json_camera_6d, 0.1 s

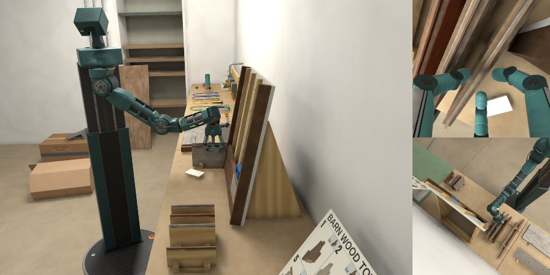R 40 61 1680, 2 90 43, 1 43 -90, 36, tips 0 -26 152, 23 13 153, -22 13 153. Base. Camera 1589, -2 -94 -34
{"arm": {"position": [0.040, 0.061, 1.680], "rotation": [1.000, -0.027, -0.001, 0.011, 0.432, -0.902], "gripper": 0.036, "thumb": [0.000, -0.026, 0.152], "index": [0.023, 0.013, 0.153], "middle": [-0.022, 0.013, 0.153]}, "base": [0.000, 0.000, 0.000]}

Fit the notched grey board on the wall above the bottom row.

{"arm": {"position": [0.040, 0.068, 1.682], "rotation": [1.000, -0.029, -0.001, 0.012, 0.432, -0.902], "gripper": 0.036, "thumb": [0.000, -0.027, 0.153], "index": [0.023, 0.013, 0.153], "middle": [-0.023, 0.013, 0.153]}, "base": [0.000, 0.000, 0.000]}
